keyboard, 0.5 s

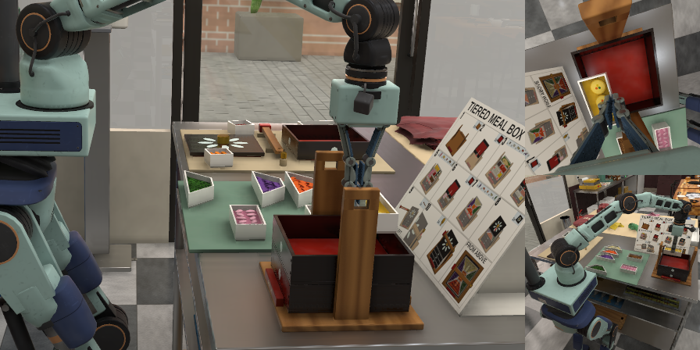R 170 415 1326, 0 100 0, -99 0 -14, 2. Base. Camera 578, 1 28 96, 100 -5 0

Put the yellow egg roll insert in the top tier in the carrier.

> d3 f31 w4 x2
